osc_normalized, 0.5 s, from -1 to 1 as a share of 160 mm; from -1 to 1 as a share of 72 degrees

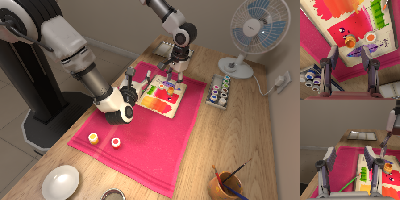R 603 30 899, -18 98 0, 98 18 0, 60. L 728 122 833, 1 0 -100, -87 50 -1, 48. Camera 819 -437 1301, -22 64 -74, 91 41 9

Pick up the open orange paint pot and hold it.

[0.000, 0.000, 0.000, 0.000, 0.000, 0.000, -0.25, -0.009, 0.004, -0.170, 0.000, 0.000, 0.000, 0.00]
